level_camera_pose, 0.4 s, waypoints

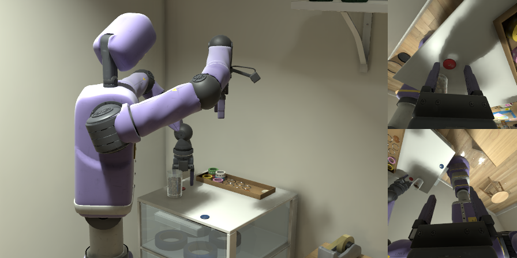R 72 343 1477, 0 100 0, 8 0 -100, 68. L -34 670 1787, 0 100 0, 100 0 4, 48. Camera 696, 0 26 97, 100 0 0
R518586619500600500508500400068 L491667697500600500600500504048

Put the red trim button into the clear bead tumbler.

L490668697500600500600501509048
